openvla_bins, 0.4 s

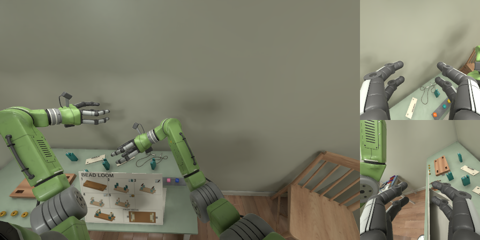R -262 150 589, -88 47 -1, -8 -13 99, 50, tips 18 -33 147, 18 33 147, -18 33 147, -18 -33 147. L -361 -38 616, 56 -17 81, 79 40 -46, 69, tips 18 43 147, 18 -42 147, -18 -42 147, -18 42 147. Base. Camera 847, 0 -76 -65

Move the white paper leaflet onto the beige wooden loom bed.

128 161 145 138 151 85 101 128 128 128 128 128 128 128 128 128 128 128 128 128 128 128 128 128 128 141 128 128 128 128 128 128 128 128 128 128 128 128 128 128 128
